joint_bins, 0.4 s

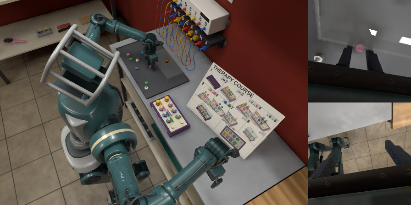R joints 18 117 -7 109 119 -92 14, 321 -452 1048, 0 0 -100, 0 -100 0, 110. L joints 102 58 -116 98 -86 73 -141, 467 322 829, 0 0 -100, 2 -100 0, 30. Torso joints 319. Base. Camera 20 -622 1937, 25 50 -83, 89 -45 0

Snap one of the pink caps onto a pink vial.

128 128 128 128 128 128 128 255 126 128 128 127 127 127 128 30 128 128 128 128
